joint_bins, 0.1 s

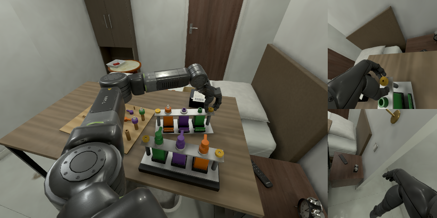R joints 14 119 15 121 107 -67 38, 364 -334 1191, 0 0 -100, 100 0 0, 96, tips 15 -12 123, 21 106 124, 4 106 125, -13 107 122, -28 104 102. L joints 85 67 -82 93 75 -57 21, 549 371 971, 0 0 -100, -99 15 0, 31, tips 15 -24 125, 24 -70 126, 6 -70 126, -10 -40 65, -21 -38 59. Torso joints 294. Base. Head 54 37. Camera 61 70 1397, 44 65 -62, 81 -59 -3

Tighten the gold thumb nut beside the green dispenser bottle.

128 128 128 128 128 128 128 255 128 128 128 128 128 128 128 128 128 128 128 128 128 128 128 128 122 128 133 107 106 174 82 128 128 128 128 128 128 128 128 128 128 128 128 128 128 128 128 128 128 128 128 128
